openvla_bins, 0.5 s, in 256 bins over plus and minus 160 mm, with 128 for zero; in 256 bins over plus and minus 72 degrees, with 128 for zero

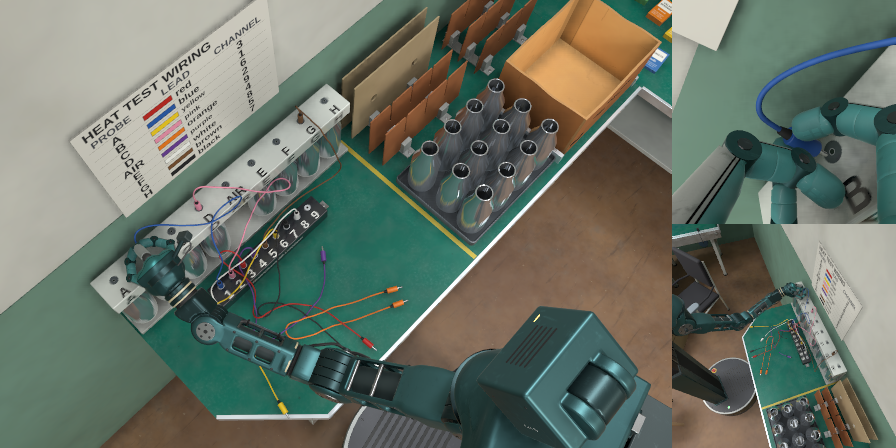R -416 40 1318, -67 -51 53, 24 53 81, 21, tips 0 29 103, 13 8 135, -11 6 135. Base. Camera 1505, 1 -39 -92

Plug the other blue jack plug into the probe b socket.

127 127 130 131 128 129 11 128 128 128 128 128 128 128 128 128 128 128 128
